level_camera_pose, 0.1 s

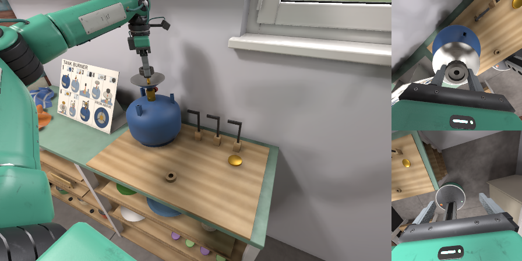R 391 135 193, 0 100 0, 88 0 -48, 110. L -185 246 682, 0 100 0, 26 -1 -96, 52. Base. Head 29 38. Camera 569, 0 62 79, 100 0 0
R598534298500600500588500452110 L454561420500600500526499404052 B500500500 E500500

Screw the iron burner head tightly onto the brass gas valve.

L454563420500600500526500404042
